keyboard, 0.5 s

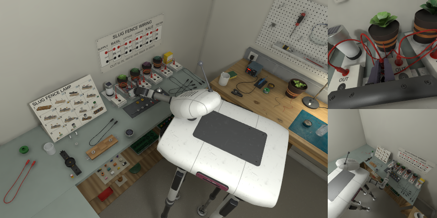R -175 1265 1266, -61 53 59, 69 0 72, 10. Base. Camera 2166, 7 76 65, 100 -9 0

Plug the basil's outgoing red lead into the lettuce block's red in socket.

> r12 x10
